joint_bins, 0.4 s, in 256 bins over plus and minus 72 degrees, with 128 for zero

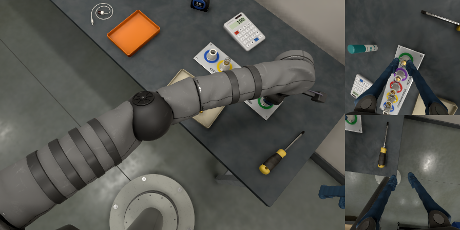R joints 107 74 -107 121 127 -106 78, 420 -370 982, 1 0 -100, 1 -100 0, 34. L joints 72 -18 -70 34 79 -85 -25, 665 -178 860, 25 -17 -95, -95 14 -28, 22. Camera 283 3 1531, 25 12 -96, 45 -89 0

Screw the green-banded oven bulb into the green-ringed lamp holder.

128 128 128 128 128 128 128 69 130 128 122 126 133 131 36 25
